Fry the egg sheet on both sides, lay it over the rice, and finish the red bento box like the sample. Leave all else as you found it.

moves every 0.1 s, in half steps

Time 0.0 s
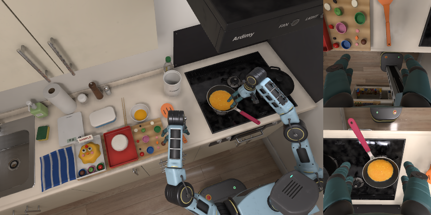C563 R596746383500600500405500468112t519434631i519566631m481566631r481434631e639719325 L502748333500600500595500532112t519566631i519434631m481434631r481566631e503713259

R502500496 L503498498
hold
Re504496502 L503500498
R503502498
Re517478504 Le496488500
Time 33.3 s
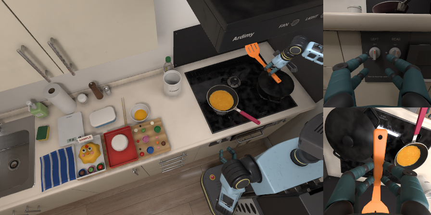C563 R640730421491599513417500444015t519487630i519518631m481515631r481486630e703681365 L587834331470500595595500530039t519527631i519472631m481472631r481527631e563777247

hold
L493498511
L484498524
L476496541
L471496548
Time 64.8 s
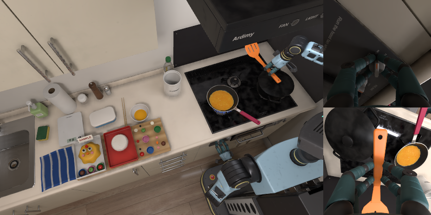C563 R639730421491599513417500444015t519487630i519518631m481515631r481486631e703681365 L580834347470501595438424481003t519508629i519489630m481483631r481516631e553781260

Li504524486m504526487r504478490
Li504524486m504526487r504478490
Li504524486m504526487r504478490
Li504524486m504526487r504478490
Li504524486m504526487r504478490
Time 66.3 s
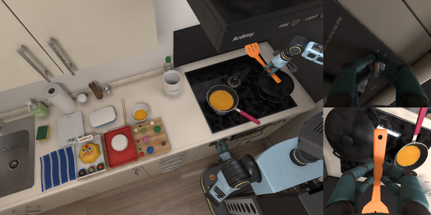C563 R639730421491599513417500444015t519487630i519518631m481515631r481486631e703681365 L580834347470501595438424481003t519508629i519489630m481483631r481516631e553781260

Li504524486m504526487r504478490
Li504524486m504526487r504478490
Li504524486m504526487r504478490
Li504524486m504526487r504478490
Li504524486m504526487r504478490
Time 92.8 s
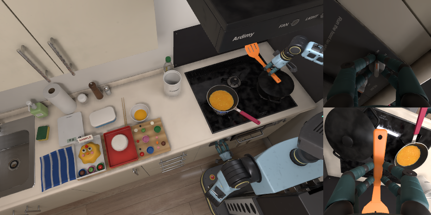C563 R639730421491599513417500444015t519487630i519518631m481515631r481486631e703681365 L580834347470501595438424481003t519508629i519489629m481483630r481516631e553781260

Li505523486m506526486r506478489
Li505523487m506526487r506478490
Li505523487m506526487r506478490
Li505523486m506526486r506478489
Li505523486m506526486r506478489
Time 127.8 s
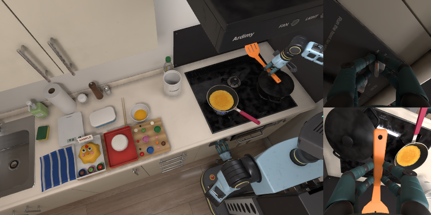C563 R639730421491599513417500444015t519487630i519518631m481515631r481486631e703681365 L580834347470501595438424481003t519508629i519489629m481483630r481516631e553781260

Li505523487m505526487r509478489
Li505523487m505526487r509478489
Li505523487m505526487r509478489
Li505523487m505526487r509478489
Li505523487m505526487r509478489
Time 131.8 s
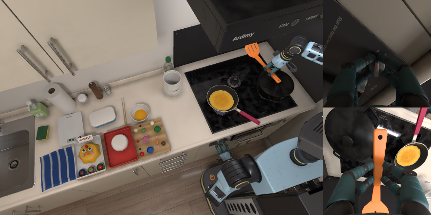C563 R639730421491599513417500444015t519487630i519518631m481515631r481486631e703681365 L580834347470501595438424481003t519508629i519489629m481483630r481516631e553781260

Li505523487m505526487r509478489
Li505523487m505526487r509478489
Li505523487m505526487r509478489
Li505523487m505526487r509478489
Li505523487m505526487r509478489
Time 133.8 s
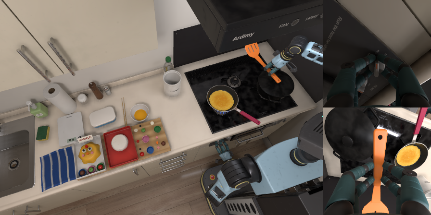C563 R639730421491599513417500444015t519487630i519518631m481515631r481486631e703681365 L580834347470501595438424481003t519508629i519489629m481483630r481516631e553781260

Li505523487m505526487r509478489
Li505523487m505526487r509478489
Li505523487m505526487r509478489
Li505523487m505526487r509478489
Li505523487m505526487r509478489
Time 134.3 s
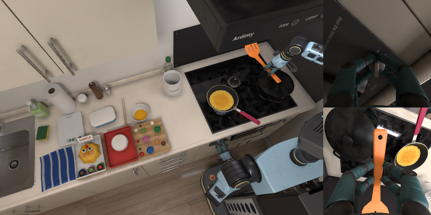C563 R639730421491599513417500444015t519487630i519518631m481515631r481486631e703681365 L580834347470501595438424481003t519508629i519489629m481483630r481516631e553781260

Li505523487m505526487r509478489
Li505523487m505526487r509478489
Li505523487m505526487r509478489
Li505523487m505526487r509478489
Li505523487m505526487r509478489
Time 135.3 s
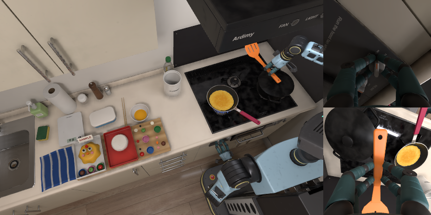C563 R639730421491599513417500444015t519487630i519518631m481515631r481486631e703681365 L580834347470501595438424481003t519508629i519489629m481483630r481516631e553781260

Li505523487m505526487r509478489
Li505523487m505526487r509478489
Li505523487m505526487r509478489
Li505523487m505526487r509478489
Li505523487m505526487r509478489
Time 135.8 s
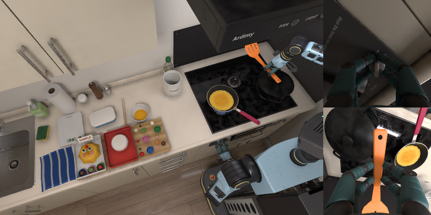C563 R639730421491599513417500444015t519487630i519518631m481515631r481486631e703681365 L580834347470501595438424481003t519508629i519489629m481483630r481516631e553781260

Li505523487m505526487r509478489
Li505523487m505526487r509478489
Li505523487m505526487r509478489
Li505523487m505526487r509478489
Li505523487m505526487r509478489
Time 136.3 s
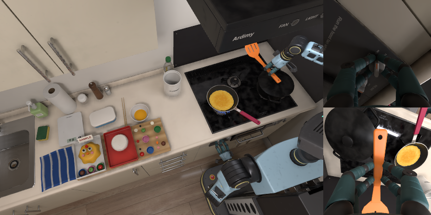C563 R639730421491599513417500444015t519487630i519518631m481515631r481486631e703681365 L580834347470501595438424481003t519508629i519489629m481483630r481516631e553781260

Li505523487m505526487r509478489
Li505523487m505526487r509478489
Li505523487m505526487r509478489
Li505523487m505526487r509478489
Li505523487m505526487r509478489
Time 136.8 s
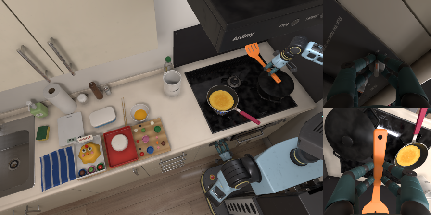C563 R639730421491599513417500444015t519487630i519518631m481515631r481486631e703681365 L580834347470501595438424481003t519508629i519489629m481483630r481516631e553781260

Li505523487m505526487r509478489
Li505523487m505526487r509478489
Li505523487m505526487r509478489
Li505523487m505526487r509478489
Li505523487m505526487r509478489
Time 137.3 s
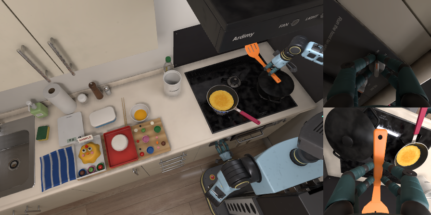C563 R639730421491599513417500444015t519487630i519518631m481515631r481486631e703681365 L580834347470501595438424481003t519508629i519489629m481483630r481516631e553781260

Li505523487m505526487r509478489
Li505523487m505526487r509478489
Li505523487m505526487r509478489
Li505523487m505526487r509478489
Li505523487m505526487r509478489
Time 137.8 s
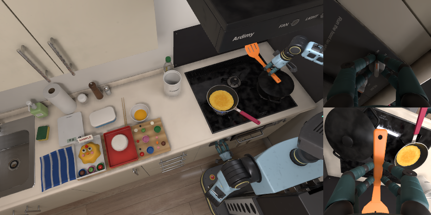C563 R639730421491599513417500444015t519487630i519518631m481515631r481486631e703681365 L580834347470501595438424481003t519508629i519489629m481483630r481516631e553781260

Li505523487m505526487r509478489
Li505523487m505526487r509478489
Li505523487m505526487r509478489
Li505523487m505526487r509478489
Li505523487m505526487r509478489
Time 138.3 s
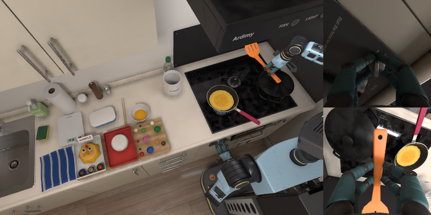C563 R639730421491599513417500444015t519487630i519518631m481515631r481486631e703681365 L580834347470501595438424481003t519508629i519489629m481483630r481516631e553781260

Li505523487m505526487r509478489
Li505523487m505526487r509478489
Li505523487m505526487r509478489
Li505523487m505526487r509478489
Li505523487m505526487r509478489
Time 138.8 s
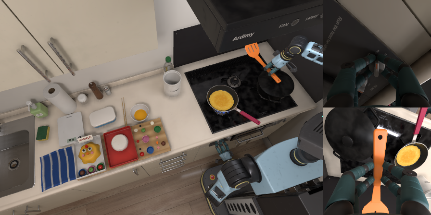C563 R639730421491599513417500444015t519487630i519518631m481515631r481486631e703681365 L580834347470501595438424481003t519508629i519489629m481483630r481516631e553781260

Li505523487m505526487r509478489
Li505523487m505526487r509478489
Li505523487m505526487r509478489
Li505523487m505526487r509478489
Li505523487m505526487r509478489
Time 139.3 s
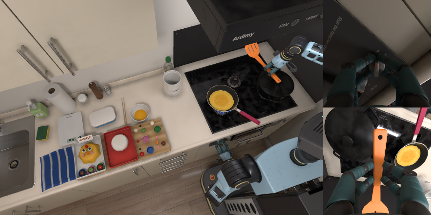C563 R639730421491599513417500444015t519487630i519518631m481515631r481486631e703681365 L580834347470501595438424481003t519508629i519489629m481483630r481516631e553781260

Li505523487m505526487r509478489
Li505523487m505526487r509478489
Li505523487m505526487r509478489
Li505523487m505526487r509478489
Li505523487m505526487r509478489
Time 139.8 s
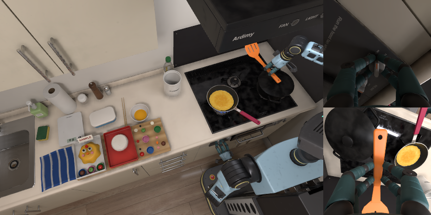C563 R639730421491599513417500444015t519487630i519518631m481515631r481486631e703681365 L580834347470501595438424481003t519508629i519489629m481483630r481516631e553781260

Li505523487m505526487r509478489
Li505523487m505526487r509478489
Li505523487m505526487r509478489
Li505523487m505526487r509478489
Li505523487m505526487r509478489
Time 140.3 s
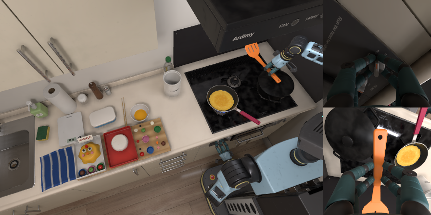C563 R639730421491599513417500444015t519487630i519518631m481515631r481486631e703681365 L580834347470501595438424481003t519508629i519489629m481483630r481516631e553781260

Li505523487m505526487r509478489
Li505523487m505526487r509478489
Li505523487m505526487r509478489
Li505523487m505526487r509478489
Li505523487m505526487r509478489
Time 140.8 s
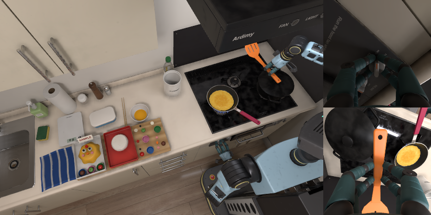C563 R639730421491599513417500444015t519487630i519518631m481515631r481486631e703681365 L580834347470501595438424481003t519508629i519489629m481483630r481516631e553781260

Li505523487m505526487r509478489
Li505523487m505526487r509478489
Li505523487m505526487r509478489
Li505523487m505526487r509478489
Li505523487m505526487r509478489
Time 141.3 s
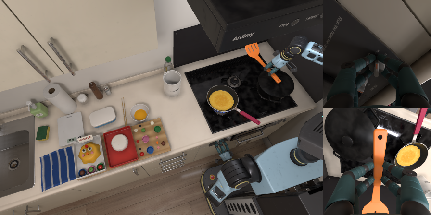C563 R639730421491599513417500444015t519487630i519518631m481515631r481486631e703681365 L580834347470501595438424481003t519508629i519489629m481483630r481516631e553781260

Li505523487m505526487r509478489
Li505523487m505526487r509478489
Li505523487m505526487r509478489
Li505523487m505526487r509478489
Li505523487m505526487r509478489
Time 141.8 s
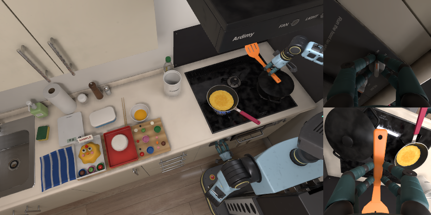C563 R639730421491599513417500444015t519487630i519518631m481515631r481486631e703681365 L580834347470501595438424481003t519508629i519489629m481483630r481516631e553781260

Li505523487m505526487r509478489
Li505523487m505526487r509478489
Li505523487m505526487r509478489
Li505523487m505526487r509478489
Li505523487m505526487r509478489
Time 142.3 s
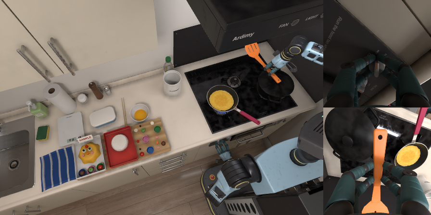C563 R639730421491599513417500444015t519487630i519518631m481515631r481486631e703681365 L580834347470501595438424481003t519508629i519489629m481483630r481516631e553781260

Li505523487m505526487r509478489
Li505523487m505526487r509478489
Li505523487m505526487r509478489
Li505523487m505526487r509478489
Li505523487m505526487r509478489
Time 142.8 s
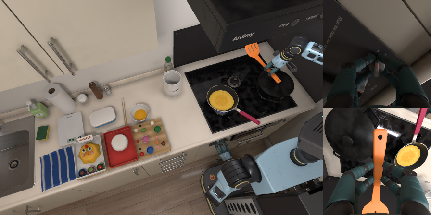C563 R639730421491599513417500444015t519487630i519518631m481515631r481486631e703681365 L580834347470501595438424481003t519508629i519489629m481483630r481516631e553781260

Li505523487m505526487r509478489
Li505523487m505526487r509478489
Li505523487m505526487r509478489
Li505523487m505526487r509478489
Li505523487m505526487r509478489
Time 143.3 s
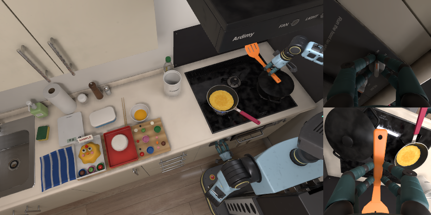C563 R639730421491599513417500444015t519487630i519518631m481515631r481486631e703681365 L580834347470501595438424481003t519508629i519489629m481483630r481516631e553781260

Li505523487m505526487r509478489
Li505523487m505526487r509478489
Li505523487m505526487r509478489
Li505523487m505526487r509478489
Li505523487m505526487r509478489
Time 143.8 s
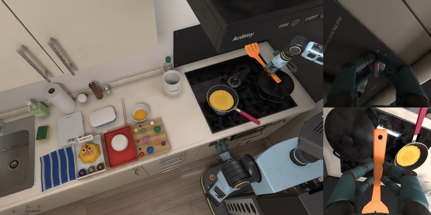C563 R639730421491599513417500444015t519487630i519518631m481515631r481486631e703681365 L580834347470501595438424481003t519508629i519489629m481483630r481516631e553781260

Li505523487m505526487r509478489
Li505523487m505526487r509478489
Li505523487m505526487r509478489
Li505523487m505526487r509478489
Rt499527485i501459475m501456464r501541469 Li505523487m505526487r509478489
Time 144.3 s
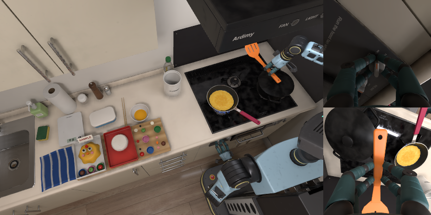C563 R639730421491599513417500444015t519487630i519518631m481515631r481486631e703681365 L580834347470501595438424481003t519508629i519489629m481483630r481516631e553781260

Li505523487m505526487r509478489
Li505523487m505526487r509478489
Li505523487m505526487r509478489
Li505523487m505526487r509478489
Li505523487m505526487r509478489
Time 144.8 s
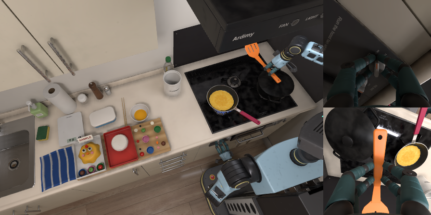C563 R639730421491599513417500444015t518487630i519518631m481515631r481486630e703681365 L580834347470501595438424481003t519508629i519489629m481483630r481516631e553781260

Li505523487m505526487r509478489
Li505523487m505526487r509478489
Li505523487m505526487r509478489
Li505523487m505526487r509478489
Li505523487m505526487r509478489
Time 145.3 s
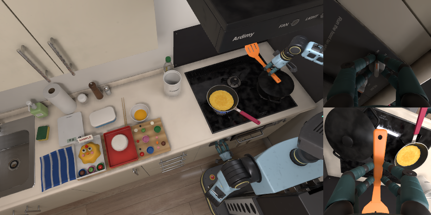C563 R639730421491599513417500444015t518487630i519518631m481515631r481486630e703681365 L580834347470501595438424481003t519508629i519489629m481483630r481516631e553781260

Li505523487m505526487r509478489
Li505523487m505526487r509478489
Li505523487m505526487r509478489
Li505523487m505526487r509478489
Li505523487m505526487r509478489
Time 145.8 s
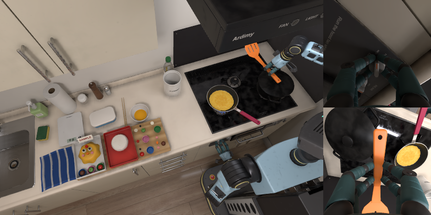C563 R639730421491599513417500444015t518487630i519518631m481515631r481486630e703681365 L580834347470501595438424481003t519508629i519489629m481483630r481516631e553781260

Li505523487m505526487r509478489
Li505523487m505526487r509478489
Li505523487m505526487r509478489
Li505523487m505526487r509478489
Li505523487m505526487r509478489
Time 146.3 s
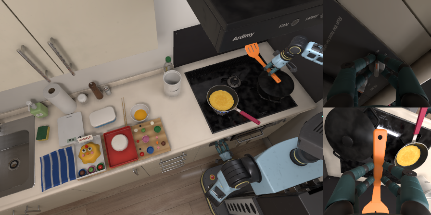C563 R639730421491599513417500444015t518487630i519518631m481515631r481486630e703681365 L580834347470501595438424481003t519508629i519489629m481483630r481516631e553781260

Li505523487m505526487r509478489
Li505523487m505526487r509478489
Li505523487m505526487r509478489
Li505523487m505526487r509478489
Li505523487m505526487r509478489
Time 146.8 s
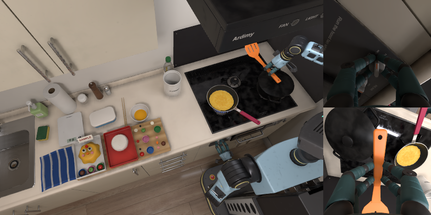C563 R639730421491599513417500444015t518487630i519518631m481515631r481486630e703681365 L580834347470501595438424481003t519508629i519489629m481483630r481516631e553781260

Li505523487m505526487r509478489
Li505523487m505526487r509478489
Li505523487m505526487r509478489
Li505523487m505526487r509478489
Li505523487m505526487r509478489
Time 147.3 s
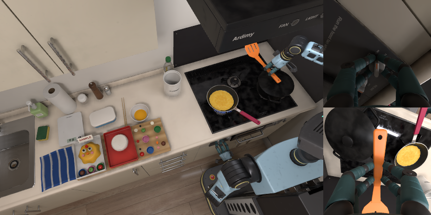C563 R639730421491599513417500444015t518487630i519518631m481515631r481486630e703681365 L580834347470501595438424481003t519508629i519489629m481483630r481516631e553781260

Li505523487m505526487r509478489
Li505523487m505526487r509478489
Li505523487m505526487r509478489
Li505523487m505526487r509478489
Li505523487m505526487r509478489
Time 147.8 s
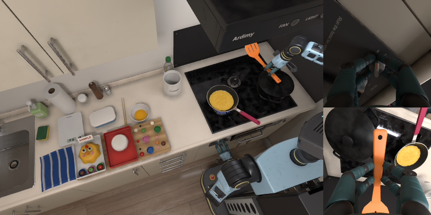C563 R639730421491599513417500444015t518487630i519518631m481515631r481486630e703681365 L580834347470501595438424481003t519508629i519489629m481483630r481516631e553781260

Li505523487m505526487r509478489
Li505523487m505526487r509478489
Li505523487m505526487r509478489
Li505523487m505526487r509478489
Li505523487m505526487r509478489
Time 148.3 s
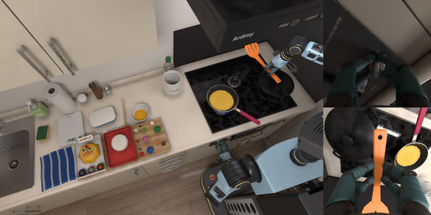C563 R639730421491599513417500444015t518487630i519518631m481515631r481486630e703681365 L580834347470501595438424481003t519508629i519489629m481483630r481516631e553781260

Li505523487m505526487r509478489
Li505523487m505526487r509478489
Li505523487m505526487r509478489
Li505523487m505526487r509478489
Li505523487m505526487r509478489
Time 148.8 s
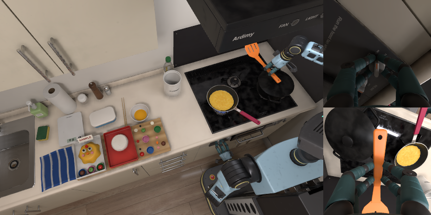C563 R639730421491599513417500444015t518487630i519518631m481515631r481486630e703681365 L580834347470501595438424481003t519508629i519489629m481483630r481516631e553781260

Li505523487m505526487r509478489
Li505523487m505526487r509478489
Li505523487m505526487r509478489
Li505523487m505526487r509478489
Li505523487m505526487r509478489
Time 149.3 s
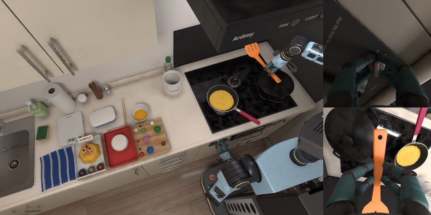C563 R639730421491599513417500444015t518487630i519518631m481515631r481486630e703681365 L580834347470501595438424481003t519508629i519489629m481483630r481516631e553781260

Li505523487m505526487r509478489
Li505523487m505526487r509478489
Li505523487m505526487r509478489
Li505523487m505526487r509478489
Li505523487m505526487r509478489
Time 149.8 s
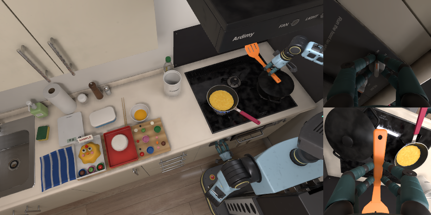C563 R639730421491599513417500444015t518487630i519518631m481515631r481486630e703681365 L580834347470501595438424481003t519508629i519489629m481483630r481516631e553781260

Li505523487m505526487r509478489
Li505523487m505526487r509478489
Li505523487m505526487r509478489
Li505523487m505526487r509478489
Li505523487m505526487r509478489
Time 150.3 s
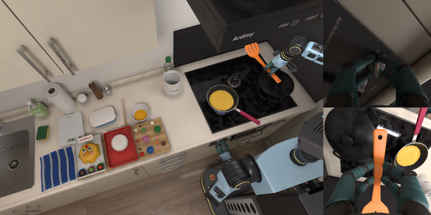C563 R639730421491599513417500444015t518487630i519518631m481515631r481486630e703681365 L580834347470501595438424481003t519508629i519489629m481483630r481516631e553781260

Li505523487m505526487r509478489
Li505523487m505526487r509478489
Li505523487m505526487r509478489
Li505523487m505526487r509478489
Li505523487m505526487r509478489
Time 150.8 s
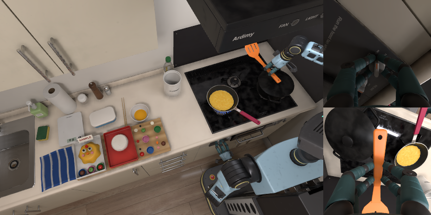C563 R639730421491599513417500444015t518487630i519518631m481515631r481486630e703681365 L580834347470501595438424481003t519508629i519489629m481483630r481516631e553781260

Li505523487m505526487r509478489
Li505523487m505526487r509478489
Li505523487m505526487r509478489
Li505523487m505526487r509478489
Li505523487m505526487r509478489
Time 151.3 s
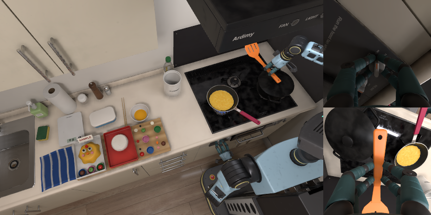C563 R639730421491599513417500444015t518487630i519518631m481515631r481486630e703681365 L580834347470501595438424481003t519508629i519489629m481483630r481516631e553781260

Li505523487m505526487r509478489
Li505523487m505526487r509478489
Li505523487m505526487r509478489
Li505523487m505526487r509478489
Li505523487m505526487r509478489
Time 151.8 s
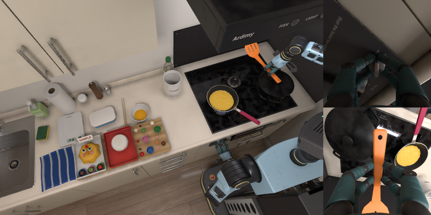C563 R639730421491599513417500444015t518487630i519518631m481515631r481486630e703681365 L580834347470501595438424481003t519508629i519489629m481483630r481516631e553781260

Li505523487m505526487r509478489
Li505523487m505526487r509478489
Li505523487m505526487r509478489
Li505523487m505526487r509478489
Li505523487m505526487r509478489
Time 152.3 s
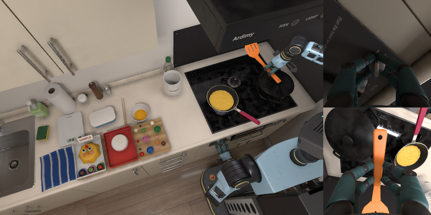C563 R639730421491599513417500444015t518487630i519518631m481515631r481486630e703681365 L580834347470501595438424481003t519508629i519489629m481483630r481516631e553781260

Li505523487m505526487r509478489
Li505523487m505526487r509478489
Li505523487m505526487r509478489
Li505523487m505526487r509478489
Li505523487m505526487r509478489
